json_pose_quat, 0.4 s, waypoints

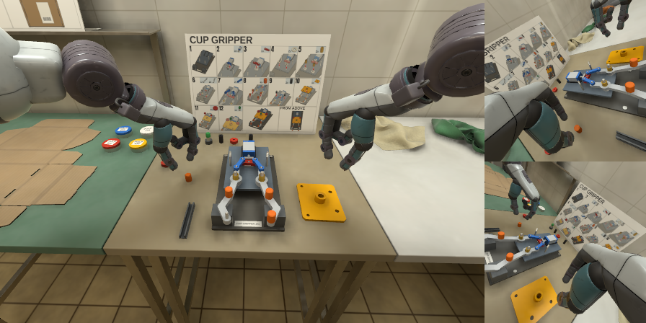R 663 -193 113, 0 0 -100, 87 50 0, 11, tips 21 36 153, 23 79 155, 8 55 93. L 712 164 65, 0 0 -100, -76 65 0, 14, tips 22 -34 153, 23 -82 154, 8 -55 93. Base. Camera 266 2 391, 80 2 -60, 2 -100 0
{"right": {"position": [0.663, -0.193, 0.113], "rotation": [0.001, -0.502, -0.865, -0.001], "gripper": 0.011, "thumb": [0.021, 0.036, 0.153], "index": [0.023, 0.079, 0.155], "middle": [0.008, 0.055, 0.093]}, "left": {"position": [0.712, 0.164, 0.065], "rotation": [0.001, 0.421, -0.907, 0.000], "gripper": 0.014, "thumb": [0.022, -0.034, 0.153], "index": [0.023, -0.082, 0.154], "middle": [0.008, -0.055, 0.093]}, "base": [0.000, 0.000, 0.000]}

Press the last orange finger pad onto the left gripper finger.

{"right": {"rotation": [0.001, -0.503, -0.864, -0.004], "index": [0.023, 0.080, 0.154], "middle": [0.008, 0.055, 0.092]}, "left": {"position": [0.709, 0.159, 0.051], "gripper": 0.015}, "base": [0.000, 0.000, 0.001]}
